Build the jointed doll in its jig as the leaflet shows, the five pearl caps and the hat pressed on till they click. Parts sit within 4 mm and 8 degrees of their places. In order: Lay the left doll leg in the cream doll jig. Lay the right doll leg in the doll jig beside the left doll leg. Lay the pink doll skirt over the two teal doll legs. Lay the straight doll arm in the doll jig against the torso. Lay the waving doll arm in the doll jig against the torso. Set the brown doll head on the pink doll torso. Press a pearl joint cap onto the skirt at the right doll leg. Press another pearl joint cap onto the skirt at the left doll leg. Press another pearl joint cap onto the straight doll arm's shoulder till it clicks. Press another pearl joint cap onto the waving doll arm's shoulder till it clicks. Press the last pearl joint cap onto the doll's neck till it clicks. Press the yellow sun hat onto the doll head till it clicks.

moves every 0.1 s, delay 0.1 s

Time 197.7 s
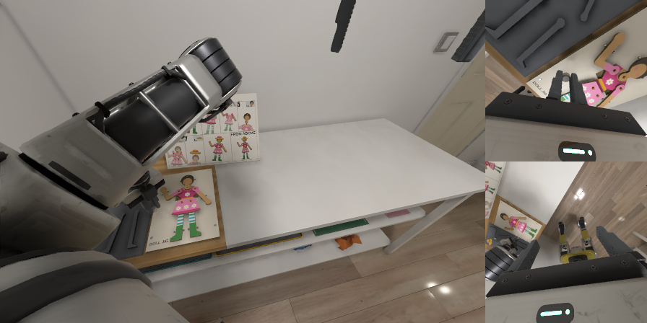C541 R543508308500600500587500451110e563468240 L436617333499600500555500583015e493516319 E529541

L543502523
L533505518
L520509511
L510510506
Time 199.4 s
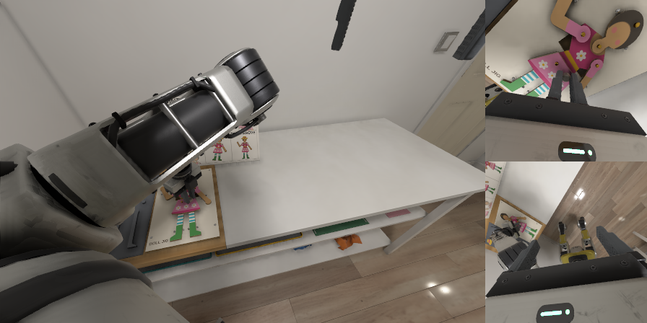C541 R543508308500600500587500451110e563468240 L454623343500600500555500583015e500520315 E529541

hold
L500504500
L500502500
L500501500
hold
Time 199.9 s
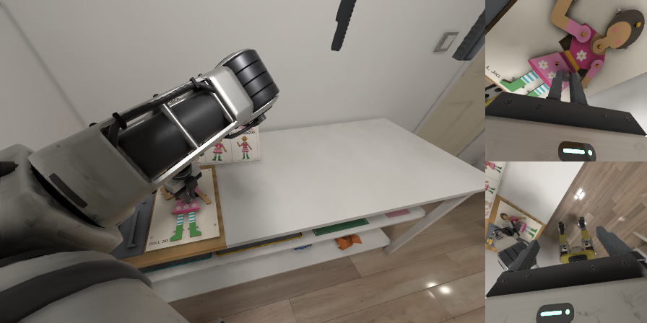C541 R543508308500600500587500451110e564468240 L454623343500600500555500583015e500520314 E529541

hold
L500501500500500500510
L500501500500500500509
hold
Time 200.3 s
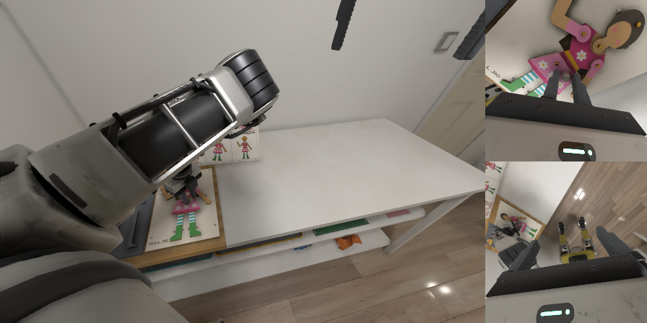C541 R543508308500600500587500451110e564468240 L454623342500600500555500583024e500520314 E529541

hold
L499496500
L498491500
L493487497500502500500
L484484491500506500500e493488503
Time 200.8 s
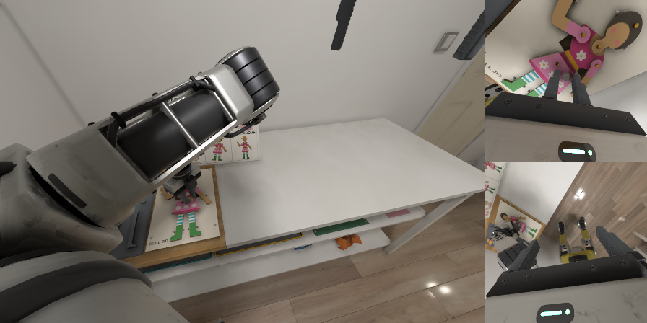C541 R543508308500600500587500451110e564468240 L454621342500600500555500583024e500518314 E529541

L472487485500512500500e485488509
L459494479500518500500
L450499475500525500500
L446500473500532500500
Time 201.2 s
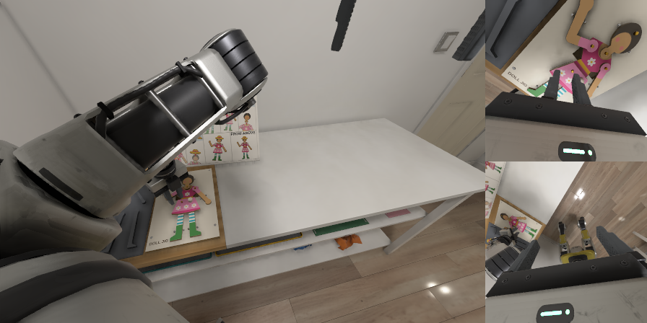C541 R543508308500600500587500451110e564468240 L442617337500600500568500573024e494515318 E529541

L445500472500536500500
L446500472499537500500
L446500472499538500500
L446500473500538500500
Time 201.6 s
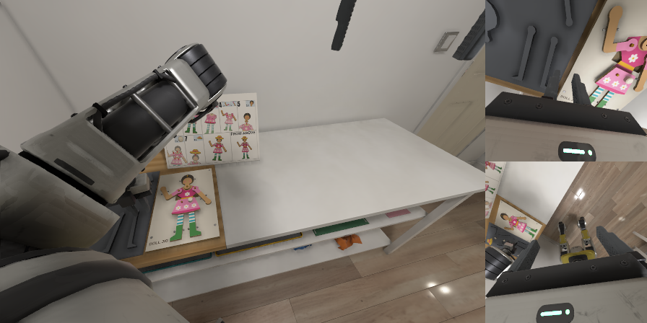C541 R543508308500600500587500451110e564468240 L419617325500600500595500532024e478521327 E529541

L446501472500537500500
L445501472500536501500
L447500473500533501500
L451500475500527500500e451514499
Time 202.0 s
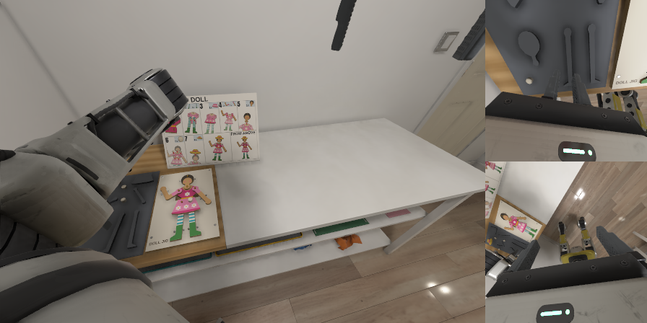C541 R543508308500600500587500451110e564468240 L395617313500600500598500478024e457531332 E529541

L460504479500521500500
L469510484500515500500
L481513490500508500500
L491513496500503501500
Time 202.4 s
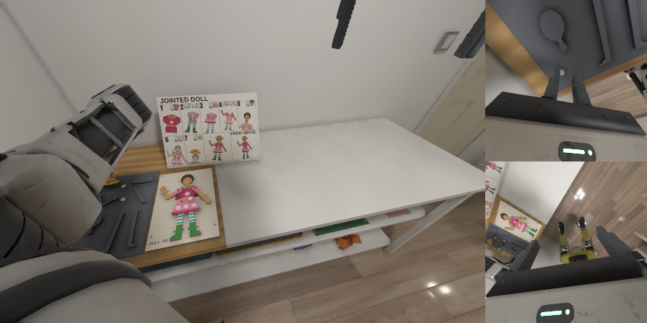C541 R543507308500600500587500451110e563468240 L376619304501600500584500446024e436538331 E529541

L498510499
L500505500
L500501500500500500500
hold
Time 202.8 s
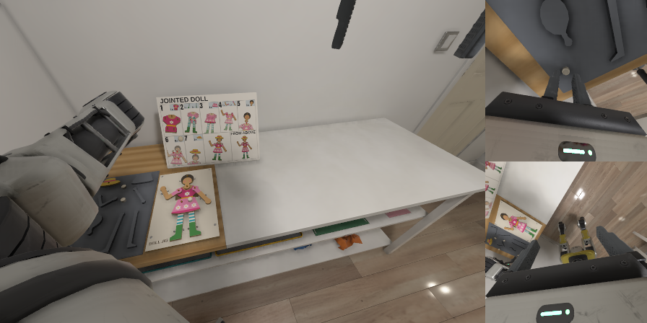C541 R543507308500600500587500451110e563468240 L375623303500600500584500445024e436539330 E529541

hold
L500502500500500500504
L500504500
L500507500
L500510500
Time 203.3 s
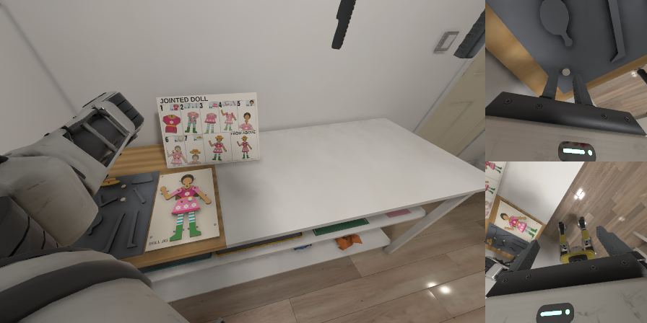C541 R543507308500600500587500451110e563468240 L375624303500600500584500445028e435539330 E529541

L500511500
L500510500
L500507500
L500505500
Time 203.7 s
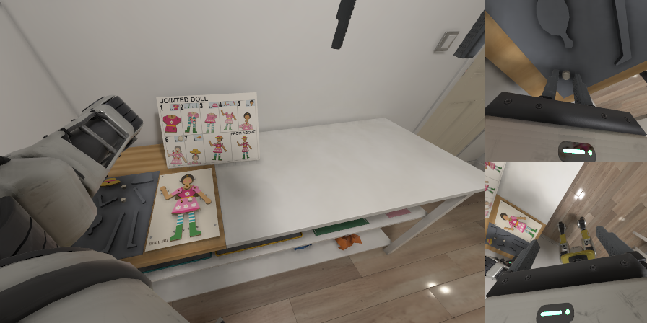C541 R543507308500600500587500451110e563468240 L375628303500600500584500445028e434541330 E529541

hold
hold
hold
L500500500500500500480
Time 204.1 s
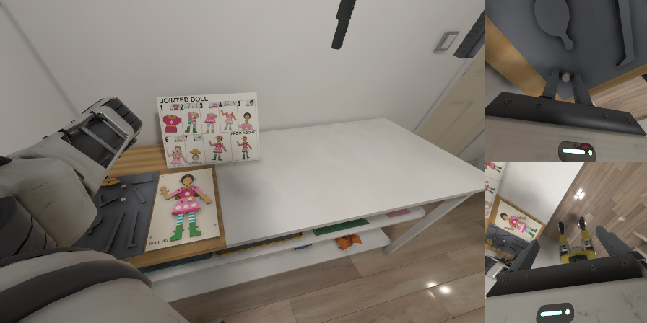C541 R543507308500600500587500451110e563468240 L375629303500600500584500445028e434542330 E529541

hold
hold
hold
L500496500
L500490500
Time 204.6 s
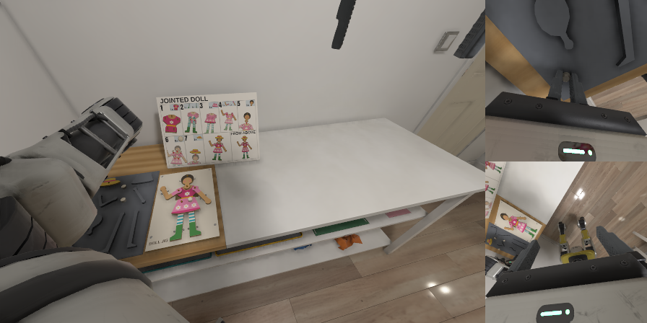C541 R543507308500600500587500451110e563468240 L375629303500600500584500445015e434541330 E529541

L502481501
L507471504500501500500
L520472511500504500500
L538483521500507500500
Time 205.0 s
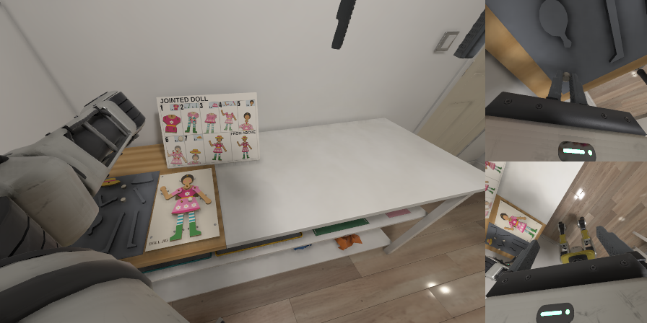C541 R543507308500600500587500451110e563468240 L377619304499600500583500444015e441536332 E529541

L552493528500510499500
L558498531500512499500
L560500532500514500500
L560500532500515500500
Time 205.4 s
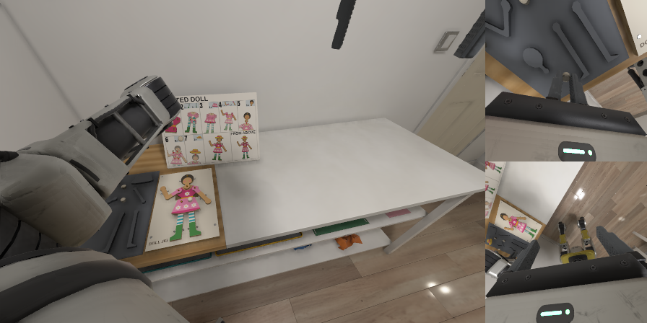C541 R543507308500600500587500451110e563468240 L399616316500600500573500432015e467531331 E529541

L560500532500515500500
L560500532500514499500e554487478
L558500531500513499500e547488476
L555500530500512500500e538490476
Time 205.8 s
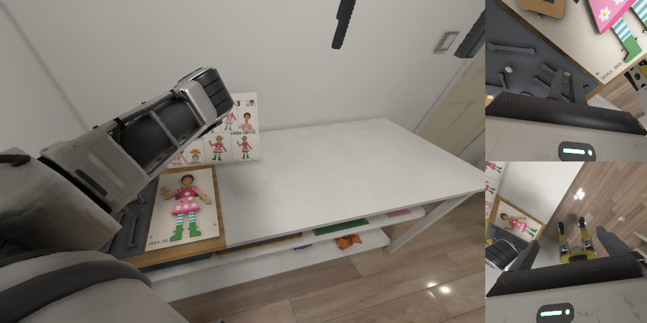C541 R543507308500600500587500451110e563468240 L425616330500600500557500418015e491526322 E529541

L548502526500509500500
L539504521500506500500
L526507514500504499500
L514510508
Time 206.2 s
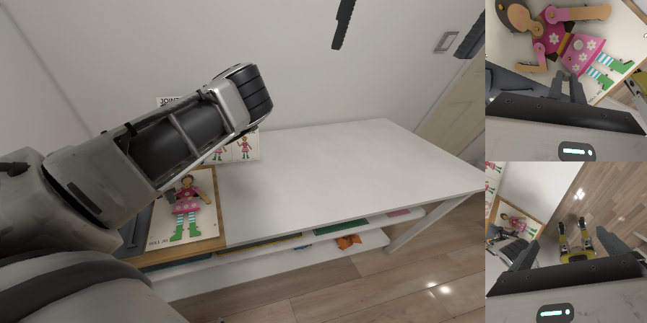C541 R543507308500600500587500451110e563468240 L443617339500600500547500412015e500524315 E529541

L506509503
L502505501
hold
hold
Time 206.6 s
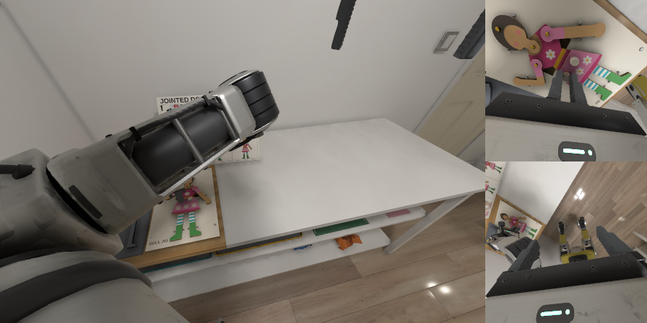C541 R543507308500600500587500451110e563468240 L447621341500600500545500411015e501526314 E529541

hold
L500501500
L500503500
L500504500
L500504500
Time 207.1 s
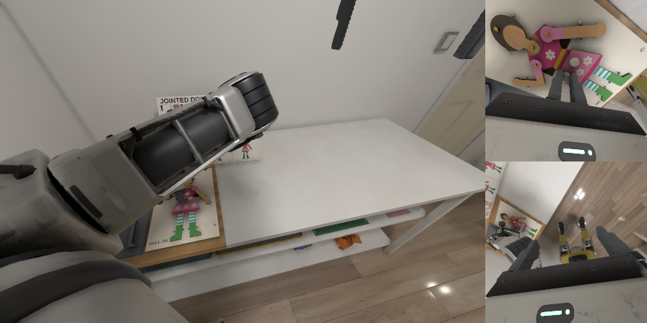C541 R543507308500600500587500451110e563468240 L447622341500600500545500411015e501527314 E529541

L500505500
L500505500
L500505500
L500505500
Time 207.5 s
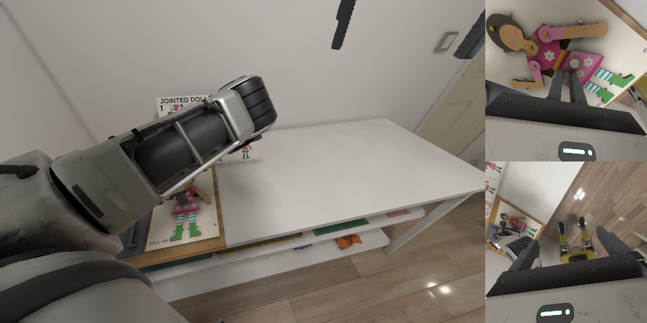C541 R543507308500600500587500451110e563468240 L447623341500600500545500411015e501528315 E529541

L500506500
hold
L500504500
L500502500
L500501500
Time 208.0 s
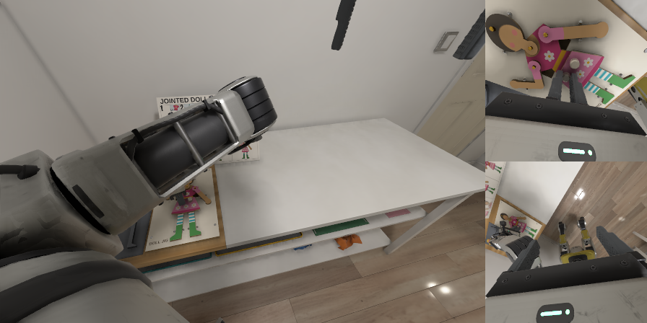C541 R543507308500600500587500451110e563468240 L447623341500600500545500411015e501528315 E529541

hold
hold
L500501501500501500510
L500501501500501500509
hold
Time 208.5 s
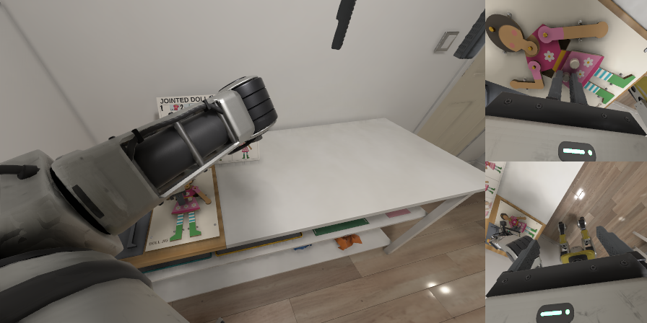C541 R543507308500600500587500451110e563468240 L447623341500600500545500411025e501528315 E529541

hold
L499496500
L498490500
L491486501
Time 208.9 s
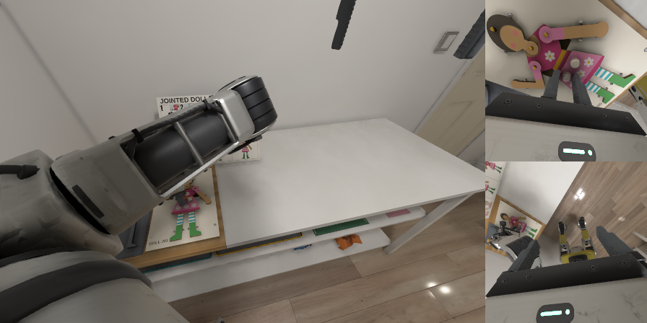C541 R543507308500600500587500451110e563468240 L447622341500600500545500411024e501527314 E529541

L479484502
L462487503
L447494505e462501526
L437499506e450508529
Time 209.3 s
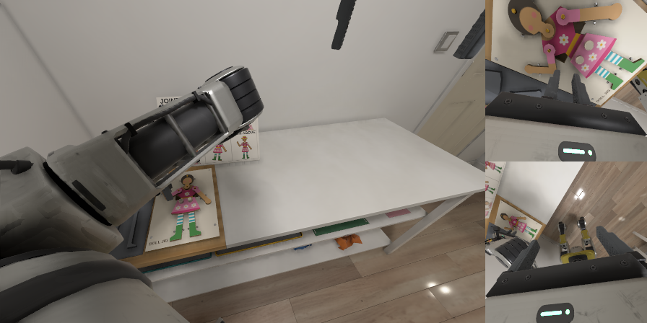C541 R543508308500600500587500451110e563468240 L432617343500600500545500411024e491526322 E529541

L433500507e446511526
L434500506500500501500e447512520
L438500506e446510515
L447504505e454512509
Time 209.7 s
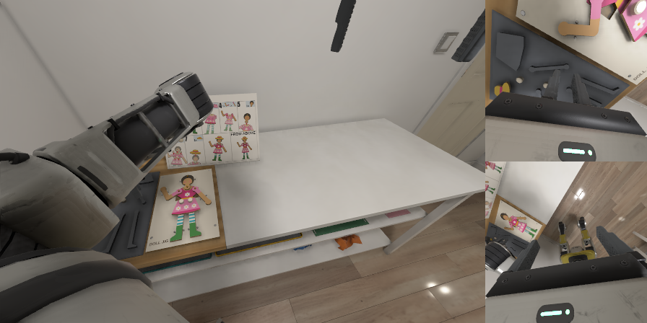C541 R543508308500600500587500451110e564468240 L404617346500600500545500410024e467531331 E529541

L459509504
L474513503
L488514502
L496510501
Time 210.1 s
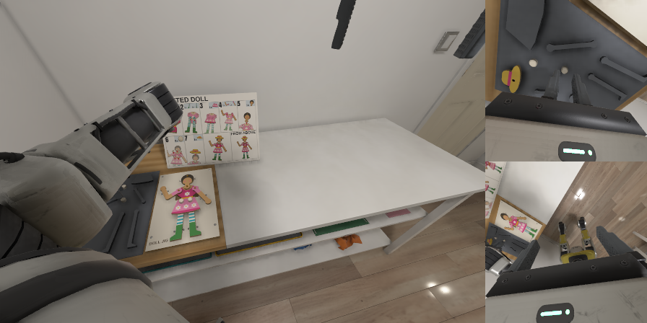C541 R543507308500600500587500451110e564468240 L392621347500600500545500411024e455536332 E529541

L500505500
hold
hold
hold
L500502500500500500504
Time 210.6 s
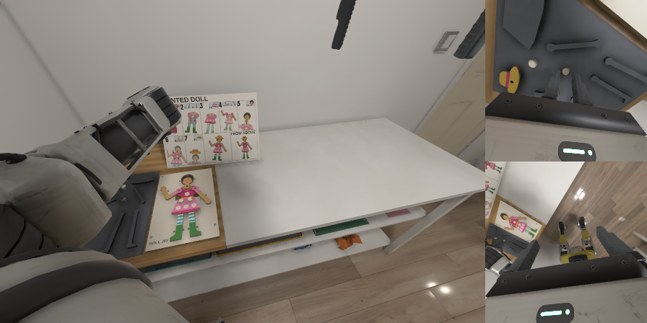C541 R543507308500600500587500451110e563468240 L391623347500600500545500411024e455537332 E529541

L500504500
L500507500
L499510501
L499511501
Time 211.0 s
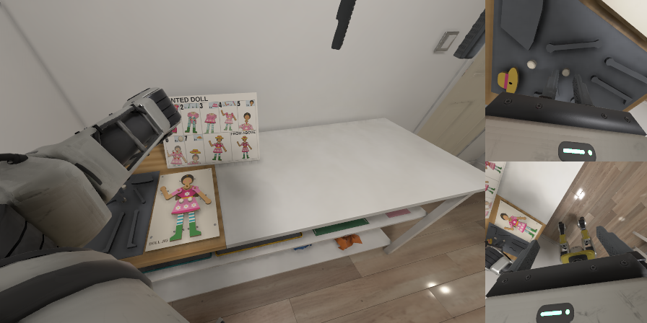C541 R543507308500600500587500451110e563468240 L391624347500600500545500411028e455538332 E529541

L500510500
L500507500
L500505500
hold
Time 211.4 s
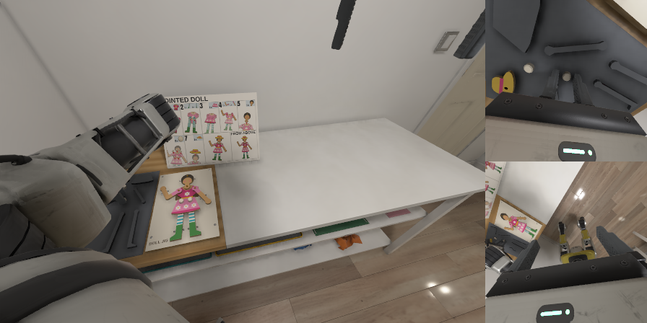C541 R543507308500600500587500451110e563468240 L391629347500600500545500411028e454541332 E529541

hold
hold
L500500500500500500480
hold
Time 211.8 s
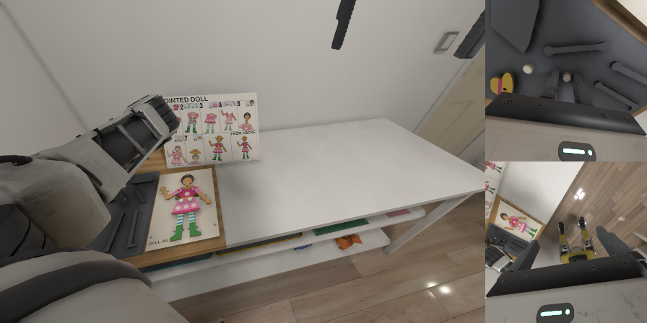C541 R543507308500600500587500451110e563468240 L391629347500600500545500411028e454541332 E529541

hold
hold
L500496500
L500490499
L503481500
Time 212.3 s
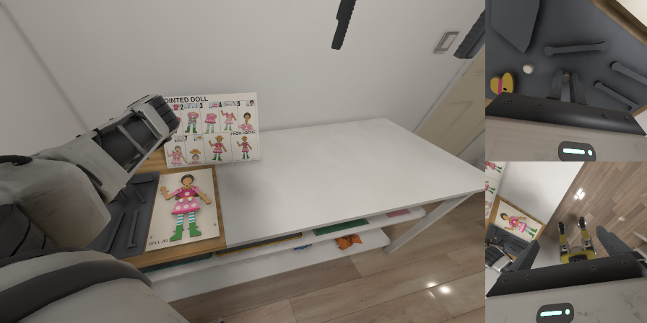C541 R543507308500600500587500451110e563468240 L391628347500600500545500411015e454540332 E529541

L507471502
L521472504
L542482507
L558493510
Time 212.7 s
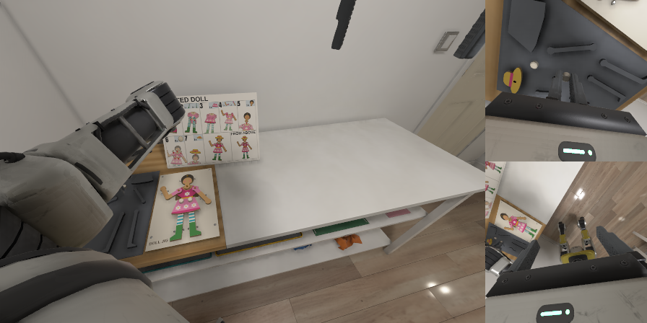C541 R543507308500600500587500451110e564468240 L398617348500600500545500411015e465532332 E529541

L565498512
L567500512
L567500512
L565500511
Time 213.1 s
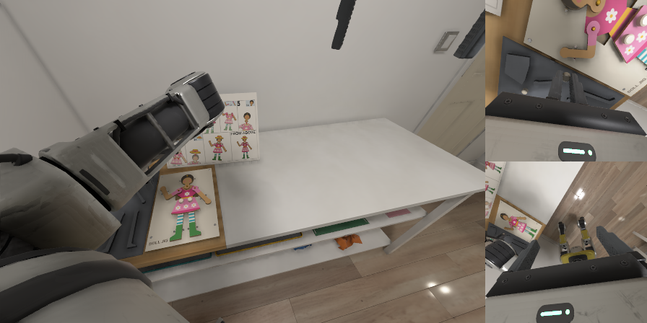C541 R543507308500600500587500451110e563468240 L426616353499600500545500411015e487529324 E529541

L560500511
L551503509
L541508507
L527512505
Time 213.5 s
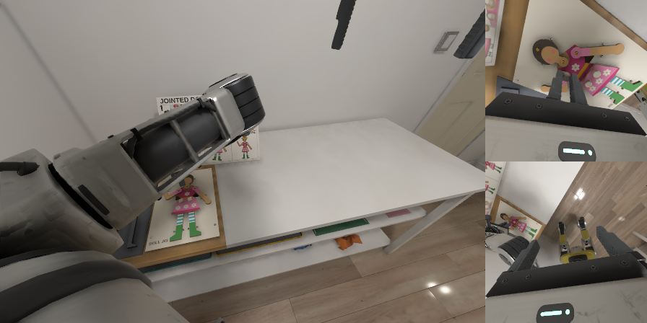C541 R543507308500600500587500451110e563468240 L450617357500600500545500411015e500529316 E529541

L514513503
L505510501
hold
hold
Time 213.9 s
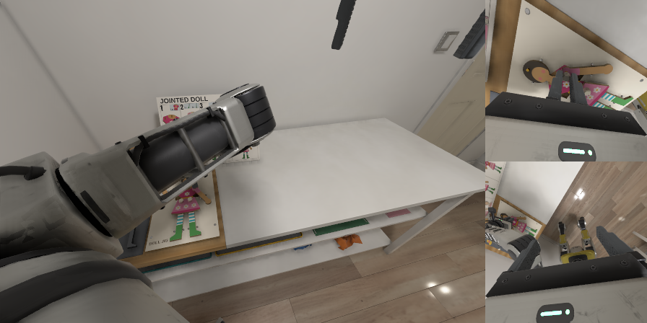C541 R543507308500600500587500451110e563468240 L455622358500600500545500411015e501531315 E529541

hold
hold
L500501500
L500502500
L500504500
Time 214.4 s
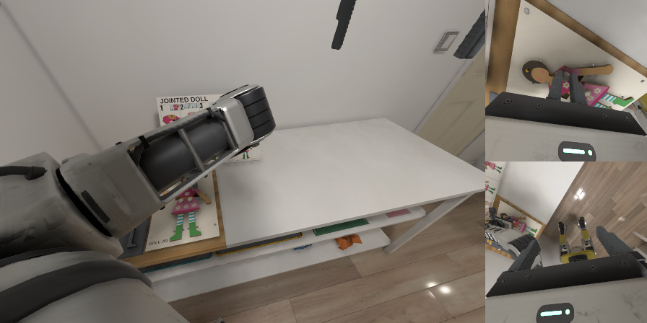C541 R543507308500600500587500451110e563468240 L455622358500600500545500411015e501531315 E529541

L500505500
L500505500
L500504500
L500504500
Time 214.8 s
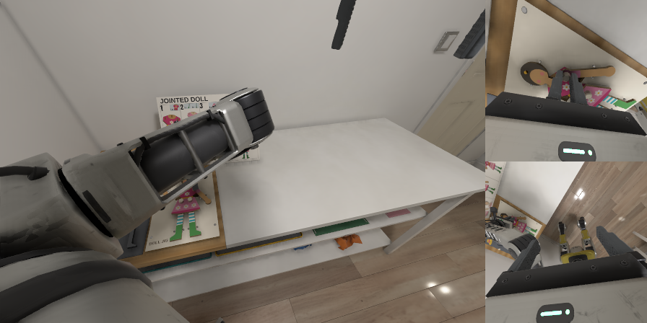C541 R543507308500600500587500451110e563468240 L455624358500600500545500411015e500532315 E529541

L500505500
L500505500
hold
hold
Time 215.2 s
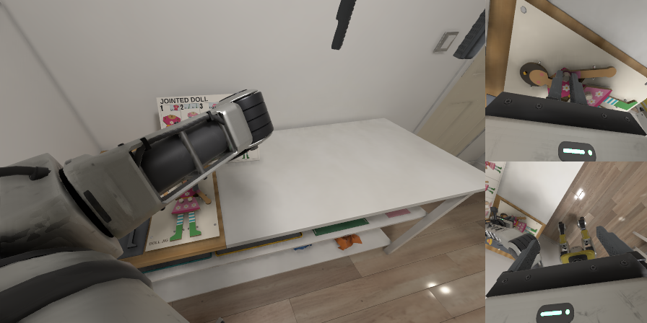C541 R543507308500600500587500451110e563468241 L455625358500600500545500411015e500533315 E529541

L500503500
L500501500
hold
L500500500
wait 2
L500500500500500500510
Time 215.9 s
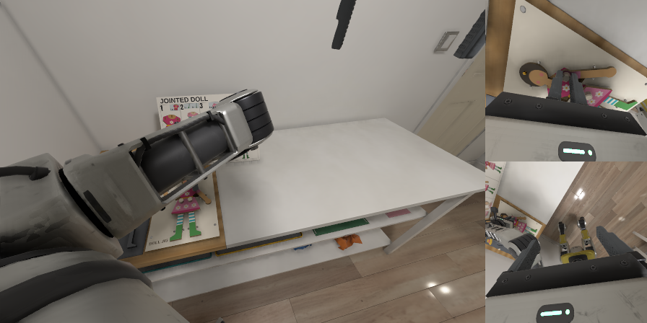C541 R543507308500600500587500451110e563468240 L455625358500600500545500411015e500533315 E529541

L500500500500500500509
hold
hold
L500497500
L499491500
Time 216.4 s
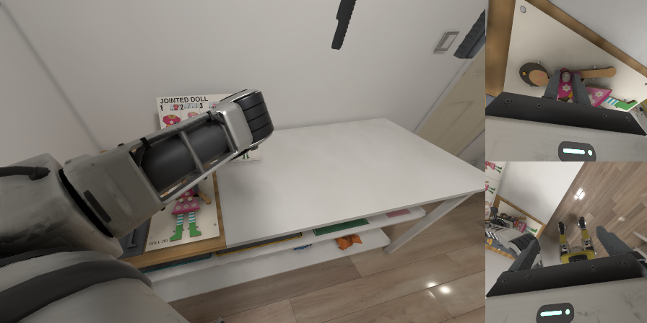C541 R543507308500600500587500451110e563468240 L455625358500600500545500411024e500532315 E529541

L493484499e499487501
L482480498
L466483495
L450492492
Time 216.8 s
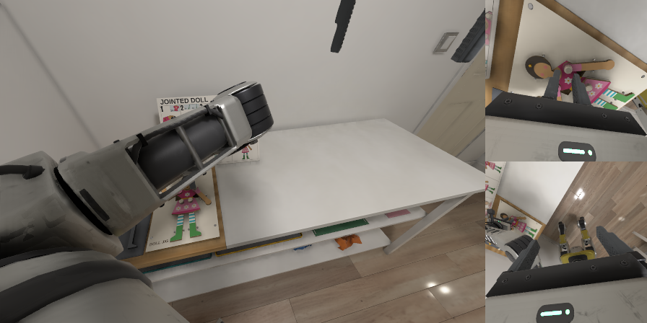C541 R543508308500600500587500451110e564468240 L450619357500600500545500411024e497529318 E529541

L440498491
L435500490
L434500490
L434500489
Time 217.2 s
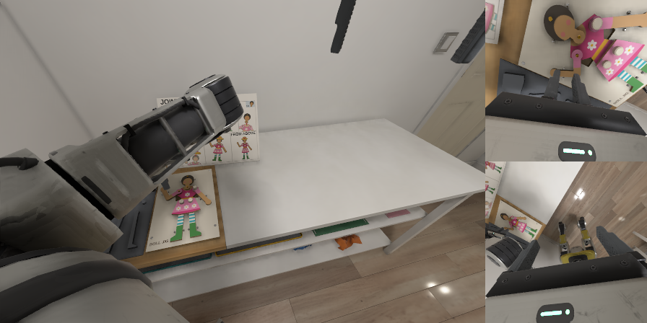C541 R543508308500600500587500451110e564468240 L428617354500600500545500411024e485530325 E529541

L434500489
L433500490
L433500490
L434500490
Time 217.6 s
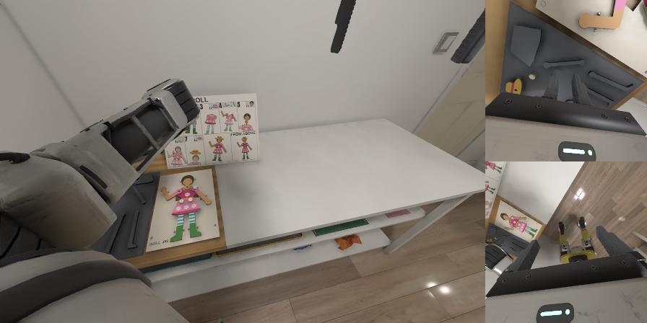C541 R543508308500600500587500451110e564468240 L399618350500600500545500411024e463534332 E529541

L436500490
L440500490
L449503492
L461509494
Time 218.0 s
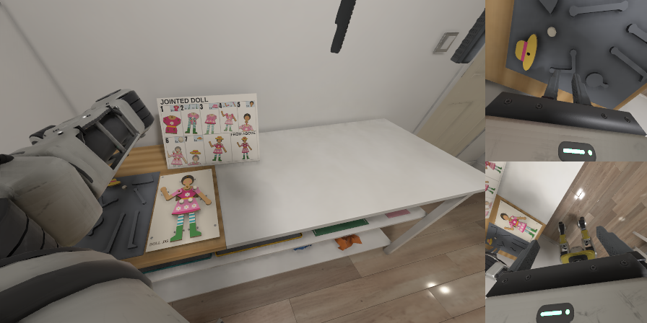C541 R543508308500600500587500451110e564468240 L369618345500600499545499411024e433540330 E529541

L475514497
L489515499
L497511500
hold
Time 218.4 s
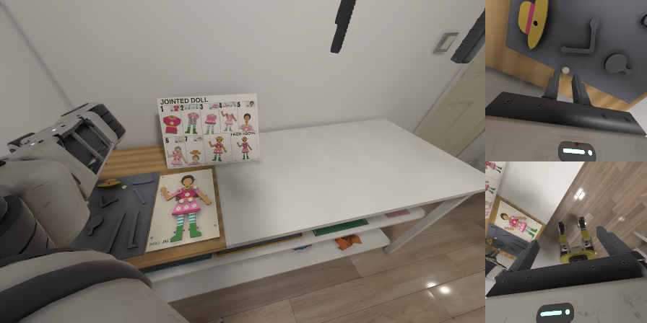C541 R543508308500600500587500451110e564468240 L360623344500600500545500410024e425544326 E529541

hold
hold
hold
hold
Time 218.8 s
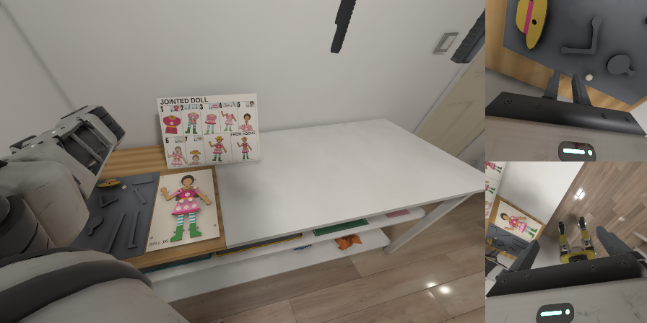C541 R543508308500600500587500451110e564468240 L359624344500600500545500411024e425544326 E529541

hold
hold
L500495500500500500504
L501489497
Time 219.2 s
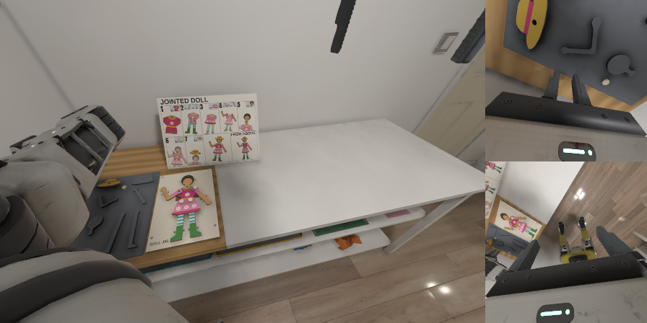C541 R543508308500600500587500451110e564468240 L359623344500600500545500411024e425543326 E529541

L506486487
L511486476
L515491466
L517498460
